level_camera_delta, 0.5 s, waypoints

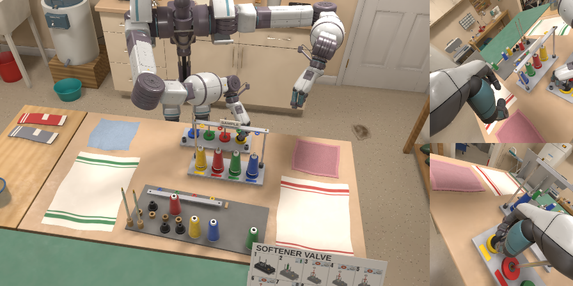R 144 1304 1424, 2 100 1, 36 1 -93, 14, tips 22 39 153, 34 72 154, 8 73 154. L 368 1036 1316, 0 100 0, 54 0 84, 15, tips 24 -33 134, 26 -82 136, 8 -55 93. Base. Camera 1372, 1 69 72, 100 -1 0

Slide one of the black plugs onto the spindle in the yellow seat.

R500502500500500500487t501512497i498494498m500497499 L500501501500500500500t500500500i500500500m500500500 B500500500
